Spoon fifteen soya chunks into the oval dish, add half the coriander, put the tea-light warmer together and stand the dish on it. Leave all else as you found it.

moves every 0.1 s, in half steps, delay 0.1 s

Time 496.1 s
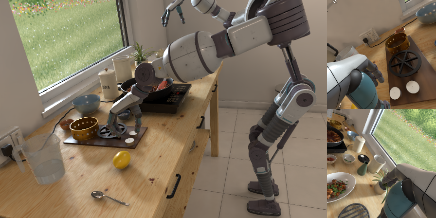C525 R514561741500600500404500471119t521486652i530630654m506630655e626573767 L452623472501600500600499503050t521477653i530407655m506406654e581529440

hold
hold
hold
hold
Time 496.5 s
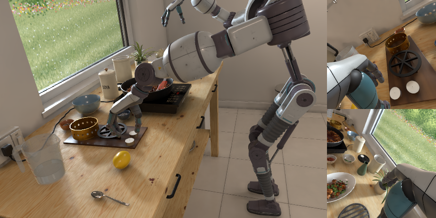C525 R514561741500600500404500471119t521486652i530630654m506630655e626573767 L452623472501600500600499503050t521477653i530407655m506406654e581529440

hold
hold
hold
L500514511
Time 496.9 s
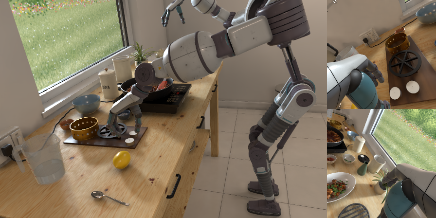C525 R514561741500600500404500471119t521486652i530630654m506630655e626573767 L452623472501600500600499503050t521477653i530407655m506406654e581529440

L500530523
L500540528
L497540525
L498536516
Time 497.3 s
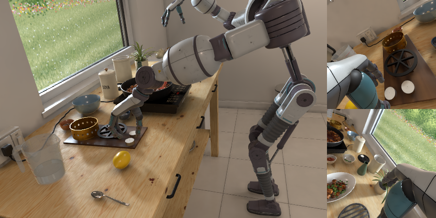C525 R514561741500600500404500471119t521486652i530630654m506630655e626573767 L452629476501600500600499503050t521477653i530407655m506406654e578533441

L498532507
L499526501
L500524500
L501516499
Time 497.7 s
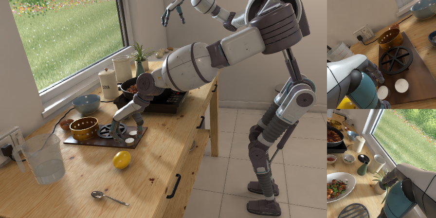C525 R514560741500600500404500471119t521486652i530630654m506630655e626573767 L451636478501600500600499503050t521477653i530407655m506406654e576536442

hold
hold
L501500501
hold
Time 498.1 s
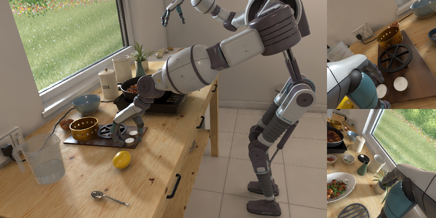C525 R514561741500600500404500471119t521486652i530630654m506630655e626573767 L451637478501600500600499503050t521477653i530407655m506406654e576536442

hold
hold
hold
hold
